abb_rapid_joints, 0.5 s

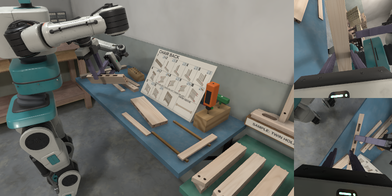R joints 103 25 -97 136 -98 85 -16, 320 -63 193, 27 3 -96, 75 62 23, 50. L joints 63 27 -80 71 -48 92 -25, 351 26 128, -70 -57 -43, -46 -9 88, 58. Torso joints 401. Base. Camera 126 -999 563, 40 78 -49, 89 -45 1
T_ROB_R: MoveAbsJ [102.7,25.2,-96.6,136.5,-98.3,85.1,-16.4], vmax, fine, tool0;
T_ROB_R: g_MoveTo 50.4;
T_ROB_L: MoveAbsJ [63.5,26.8,-80.4,70.7,-47.7,91.7,-25.1], vmax, fine, tool0;
T_ROB_L: g_MoveTo 57.8;
Set_torso [400.7];
Set_base [0.0,0.0,0.0];

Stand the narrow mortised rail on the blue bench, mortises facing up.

T_ROB_R: MoveAbsJ [102.7,25.3,-96.6,136.4,-98.3,85.1,-16.6], vmax, fine, tool0;
T_ROB_L: MoveAbsJ [57.4,21.1,-79.6,68.0,-41.5,90.3,-21.9], vmax, fine, tool0;
T_ROB_L: g_MoveTo 47.7;
